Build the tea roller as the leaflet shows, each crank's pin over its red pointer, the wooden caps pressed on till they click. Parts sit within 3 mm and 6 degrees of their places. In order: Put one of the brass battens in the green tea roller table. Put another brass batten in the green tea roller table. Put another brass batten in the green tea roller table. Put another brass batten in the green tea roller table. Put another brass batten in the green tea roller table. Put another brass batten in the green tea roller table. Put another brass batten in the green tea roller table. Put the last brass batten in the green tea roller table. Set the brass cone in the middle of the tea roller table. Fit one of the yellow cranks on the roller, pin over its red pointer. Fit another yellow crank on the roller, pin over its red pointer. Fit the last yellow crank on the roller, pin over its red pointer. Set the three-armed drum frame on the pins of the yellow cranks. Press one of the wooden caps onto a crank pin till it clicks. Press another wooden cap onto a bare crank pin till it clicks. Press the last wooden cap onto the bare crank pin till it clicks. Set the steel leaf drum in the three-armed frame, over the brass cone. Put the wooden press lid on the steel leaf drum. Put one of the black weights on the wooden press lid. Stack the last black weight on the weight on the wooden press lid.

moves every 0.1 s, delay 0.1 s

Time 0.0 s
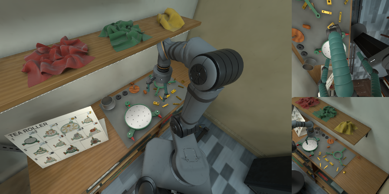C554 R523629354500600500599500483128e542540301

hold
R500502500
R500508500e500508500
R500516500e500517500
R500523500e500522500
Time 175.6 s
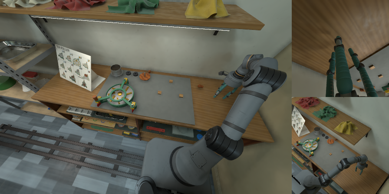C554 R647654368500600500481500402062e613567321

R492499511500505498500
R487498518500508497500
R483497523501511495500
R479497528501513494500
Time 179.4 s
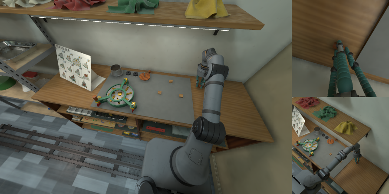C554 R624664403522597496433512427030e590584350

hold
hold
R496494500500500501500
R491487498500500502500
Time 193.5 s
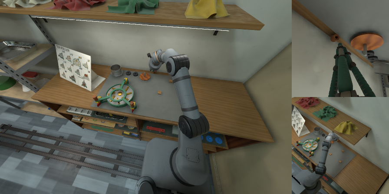C554 R516652445491582557479554419012e538571350

R496504504
R498507506
R499504504
hold
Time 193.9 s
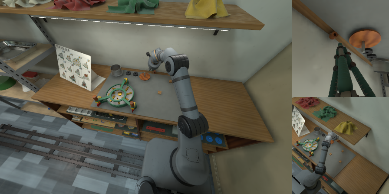C554 R514651445492582557480554418012e536571350

hold
hold
R499506504
R499511508
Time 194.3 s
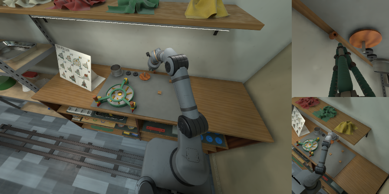C554 R514651445491582557480554419012e536571350

R498518513501500500500
R498521516
R498519514
R498514511
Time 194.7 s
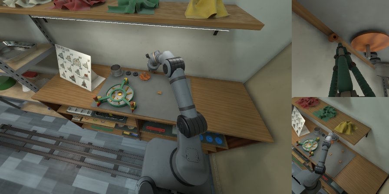C554 R513658450491582557480555419012e534579355

R498509507501499501500
R500505504
R503502501
R505500499
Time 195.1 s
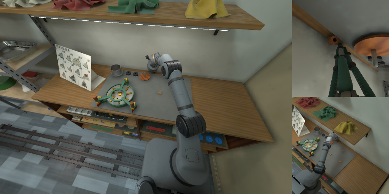C554 R512663454490581557480555419012e534584357

R508500498
R510500498
R511500498e510500499
R510499498
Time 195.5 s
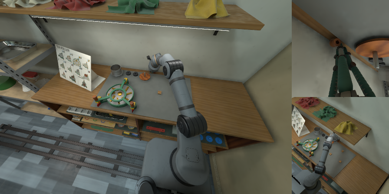C554 R516663453490581558480555419012e536583357

R511500498
R510500499
R507500499
R503500499
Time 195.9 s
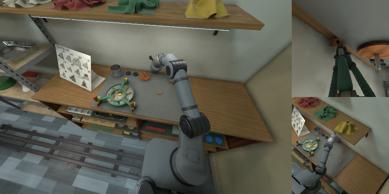C554 R520663452491581558480555419012e540582356

hold
hold
hold
hold
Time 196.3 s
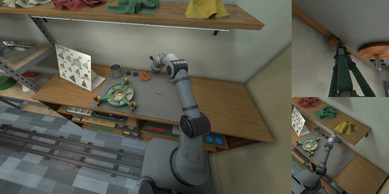C554 R521663452490581558480555419012e541582356

R501494495
R502486490
R503476483
R504472480499499498500
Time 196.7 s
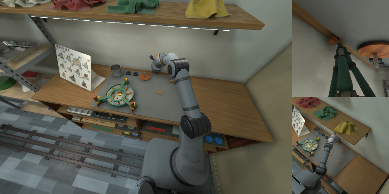C554 R521660450490581558480555419012e542578354

R503479483500495493500
R503489489500491489527
R502497495500489487500
R502500498500488486500
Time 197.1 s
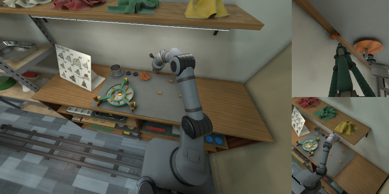C554 R523651443493581558491557418013e542569348

R502501498500488486500
R502500498501488486500
R502501498501488486500
R502501498501488486500
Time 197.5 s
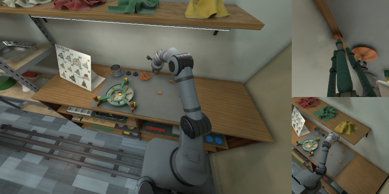C554 R524651442500582558518557420039e540569347

R502501498501489486500
R502500498501489486500
R502501498500488486500
R501501498500488486500
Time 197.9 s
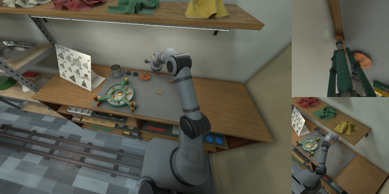C554 R524651441507580560543552426039e537568346

R501501498501488486500
R501500498501488486500
R503500499501489487500
R502500498501489487500
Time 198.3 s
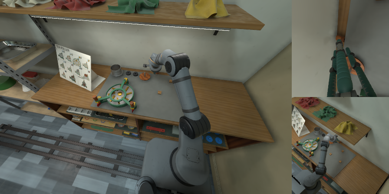C554 R525652441512578562566540437039e535568346

R502501498501488486500
R502500498501488486500
R502500499501489486500
R502500499501489486500
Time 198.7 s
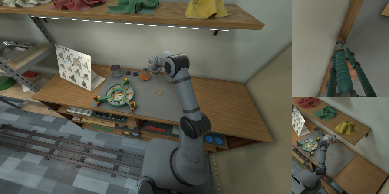C554 R526652440516574566583526451039e534568344

R501501498501488486500
R501501498501488486500
R502500498500488486500
R501500499500488487500
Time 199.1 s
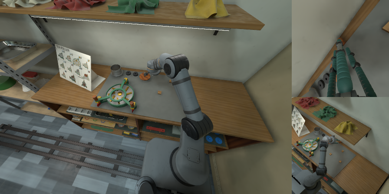C554 R526652439519569570594507468039e534568343

R501500499501489487500
R502500498501489486500
R501500498501488486500
R501500499501488486500
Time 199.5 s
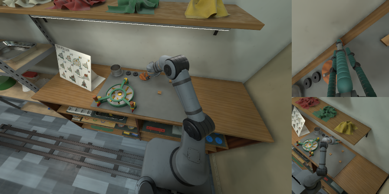C554 R527652438520564574598487485039e534569342

R501501498501488486500
R501500499501489487500
R501500499501491489500
R501502500500492491500
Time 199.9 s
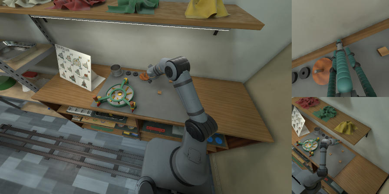C554 R527653437519559579594467502039e535569341

R502505505500495494500
R503507509500498497500
R502505508
R501503504
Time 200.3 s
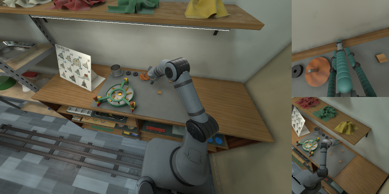C554 R528654439518557580590458509039e535572342

hold
R500500501
hold
hold
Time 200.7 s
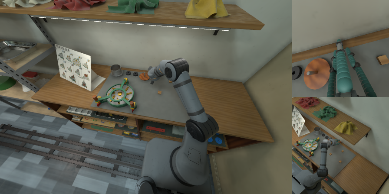C554 R528655440518557580590458510039e535573343

R501504504500499500500
R502509509499498500500
R504514515499498500500
R503516520
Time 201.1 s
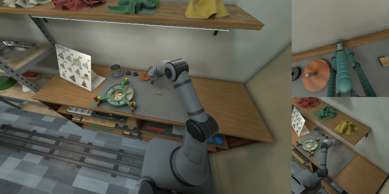C554 R529657442517558580590458511039e536574345

R503514518
R502509512
R502505507
R500502504
